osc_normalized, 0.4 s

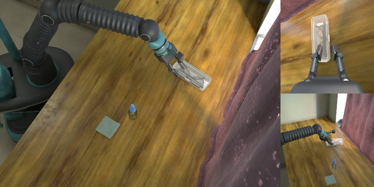R 639 -444 54, 47 -37 -80, -83 -50 -26, 31. Camera 251 -1048 1098, 17 46 -87, 95 -32 1

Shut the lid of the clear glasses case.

[-0.010, 0.008, 0.062, -0.003, 0.015, 0.002, 0.37]
